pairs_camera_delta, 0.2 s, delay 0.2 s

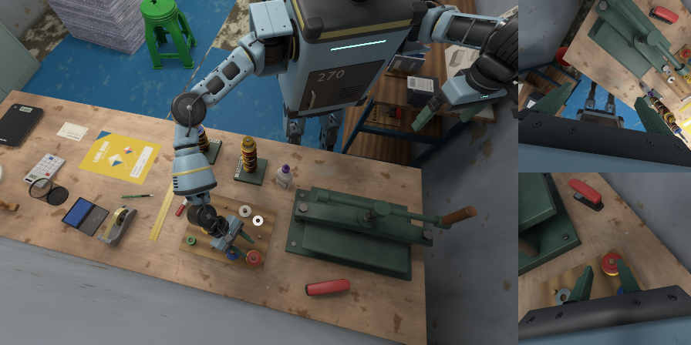R -42 256 871, 63 61 48, -50 79 -36, 41. L 421 -120 589, 2 42 91, -98 19 -7, 110. Base. Camera 985, -1 -42 -91

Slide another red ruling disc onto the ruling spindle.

R: position x=+22 y=+27 z=-3 rotation rx=-0.4 ry=+0.7 rz=+1.9 | L: position x=+0 y=+0 z=+0 | base forward=+0 left=+0 turn_left=+0.0
